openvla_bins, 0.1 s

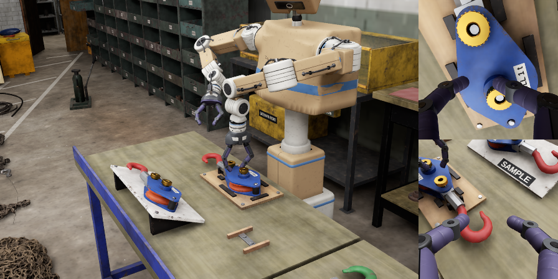R -9 -71 1877, -18 83 -52, -97 -5 24, 46, tips 0 -31 146, 0 31 147. L 107 101 1671, 4 92 38, 98 -12 18, 28, tips 0 13 141, 0 -32 147. Base. Camera 807, -4 -93 -37

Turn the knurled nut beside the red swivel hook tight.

129 128 128 128 128 128 92 128 128 128 128 128 128 132 129 125 128 128 128 93 128 131 129 128 128 128 128 128 128
